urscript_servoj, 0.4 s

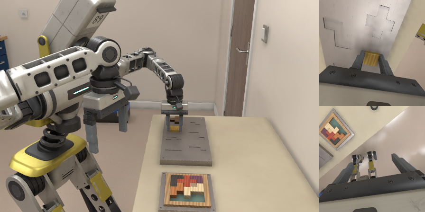R joints 125 50 -95 109 -61 103 -119, 370 -201 273, 0 0 -100, 0 -100 0, 110. L joints 65 90 -75 131 -96 82 -26, 298 350 40, 0 0 -100, -92 -39 0, 40. Torso joints 357. Base. Camera 779 -732 620, -42 83 -37, 89 46 0
servoj([2.1814, 0.8683, -1.6612, 1.8976, -1.0704, 1.7965, -2.0716]) # right
rq_move(0) # right
servoj([1.1396, 1.5789, -1.3093, 2.2798, -1.6840, 1.4384, -0.4609]) # left
rq_move(161) # left
set_torso([0.357])
set_base([0.000, 0.000, 0.0000])

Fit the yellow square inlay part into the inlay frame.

servoj([2.1807, 0.8680, -1.6616, 1.8966, -1.0709, 1.7963, -2.0726]) # right
servoj([1.1777, 1.5547, -1.2614, 2.2842, -1.6348, 1.5104, -0.4394]) # left
rq_move(180) # left
